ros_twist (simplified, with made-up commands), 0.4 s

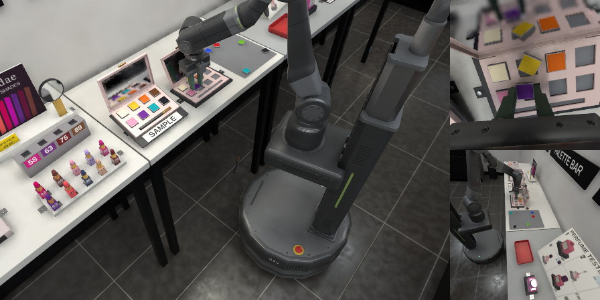R 494 61 891, 0 0 -100, -34 -94 0, 28. Camera -49 921 1708, 28 -58 -77, -89 -45 1

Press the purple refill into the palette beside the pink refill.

twist: {linear: {x: -0.001, y: -0.003, z: 0.021}, angular: {x: -0.02, y: 0.00, z: 0.07}}
gripper: {position: 0.026}
